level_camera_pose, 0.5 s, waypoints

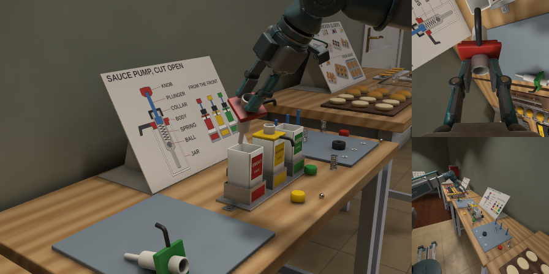R 79 172 805, -45 82 34, 38 52 -76, 26. Base. Camera 425, 0 29 96, 100 1 0
R520543451455582534538552424026 B500500500

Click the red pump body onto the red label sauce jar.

R521533472463589527465514408000
